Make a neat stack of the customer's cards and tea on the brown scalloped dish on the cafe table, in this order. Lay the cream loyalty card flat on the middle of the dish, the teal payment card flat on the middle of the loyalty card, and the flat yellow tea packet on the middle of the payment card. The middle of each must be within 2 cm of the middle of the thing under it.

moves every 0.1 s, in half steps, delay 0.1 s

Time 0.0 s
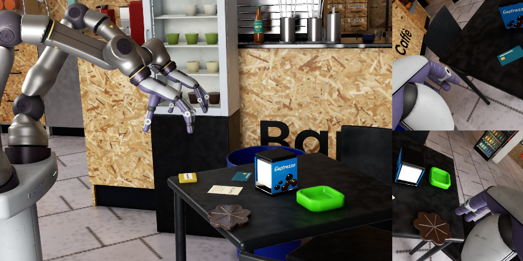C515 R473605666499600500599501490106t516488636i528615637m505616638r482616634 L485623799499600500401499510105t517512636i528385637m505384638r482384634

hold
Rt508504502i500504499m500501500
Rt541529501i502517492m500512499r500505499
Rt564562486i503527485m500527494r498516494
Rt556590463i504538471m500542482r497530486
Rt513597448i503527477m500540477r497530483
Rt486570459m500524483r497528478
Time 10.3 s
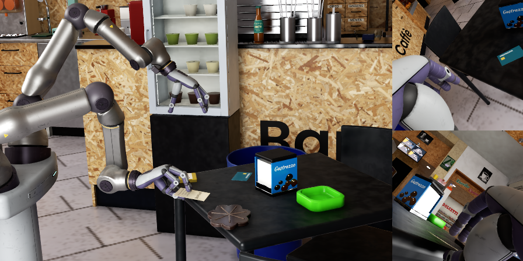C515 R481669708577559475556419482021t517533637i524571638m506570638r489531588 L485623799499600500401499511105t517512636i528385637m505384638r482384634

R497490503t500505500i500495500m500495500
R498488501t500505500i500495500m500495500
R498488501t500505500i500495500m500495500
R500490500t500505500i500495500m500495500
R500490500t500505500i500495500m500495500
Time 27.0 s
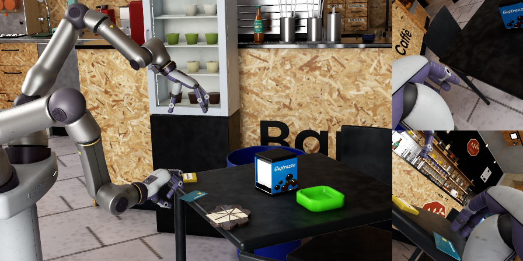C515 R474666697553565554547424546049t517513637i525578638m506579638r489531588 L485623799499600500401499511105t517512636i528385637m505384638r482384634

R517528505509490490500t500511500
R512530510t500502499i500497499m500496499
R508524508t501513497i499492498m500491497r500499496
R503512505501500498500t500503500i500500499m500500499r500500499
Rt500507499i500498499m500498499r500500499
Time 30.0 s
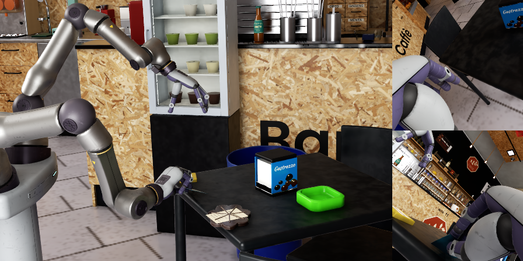C515 R483665705553558561538419544000t517546636i523559637m506559637r489529581 L485623799499600500401499511105t517512636i528385637m505384638r482384634

R524448511500502500500r500499495
R534440489499508502500r500499495
R540446455500516500500r500499495
R536464423500520500500
R533480403500524500500r500501497
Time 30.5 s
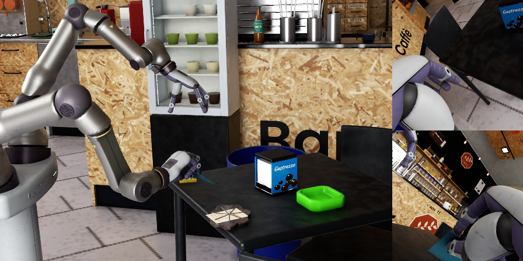C515 R491652700558559557542419541000t517546636i523559638m506559637r489527573 L485623799499600500401499511105t517512636i528385637m506384638r482384634

R531486396500524500500
R530490398500522500500
R531492396498522499500
R531498403498520499500
R530506415500516500500
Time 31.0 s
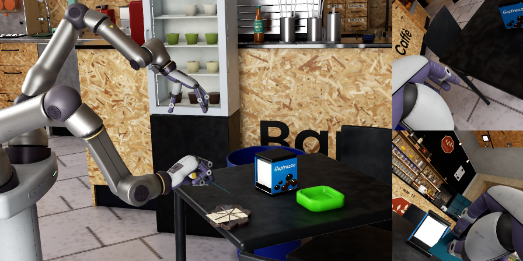C515 R500648671568559543550419532000t517546636i523559638m505559637r489528571 L485623799499600500401499511105t517512636i528385637m505384638r482384634

R527512433500510500500
R522512450500506500500
R514510471500504500500
R505504489
hold
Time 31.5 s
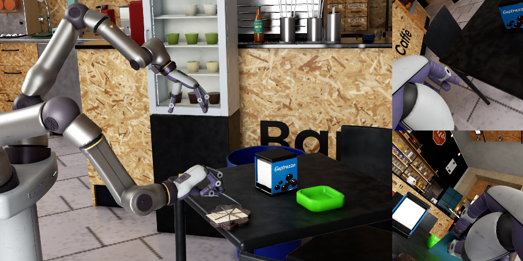C515 R506651657571559539552419528000t517546636i523559638m505559637r489528571 L485623799499600500401499511105t517512636i528385637m505384638r482384634

R500500500
hold
R501508502t502520492i499488495m500490496
R503522503t504532484i498481492m500485492
R505532504t504535481i498480490m500483490
R505532504i498480490
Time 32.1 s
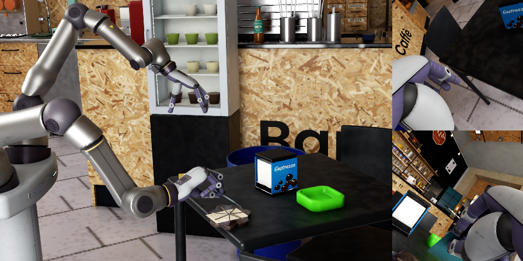C515 R506653657571559539552419528000t517547636i523559638m505558637r489528571 L485623799499600500401499511105t517512636i528385637m505384638r482384634

R506522502t502518493i499490496m500492496
R502512501t500499500i500501500m500501500
Rt500499500
R500500500t500498500i500502500m500502500
Rt500498500i500502500m500502500
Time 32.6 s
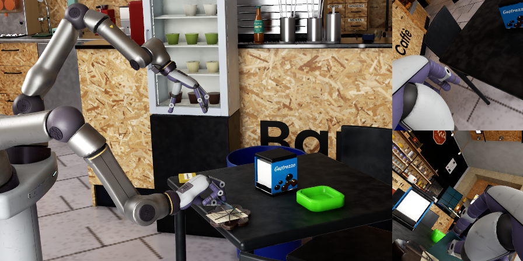C515 R507658658571559539552419528000t517545637i523561638m506559638r489528571 L485623799499600500401499511105t517512636i528385637m506384638r482384634

Rt500498500i500503500m500503500
Rt500493500i501506500m500506500r500500507
Ri500504500r500501510
Ri500503500m500504500r500501512
Rt500497500r500502510
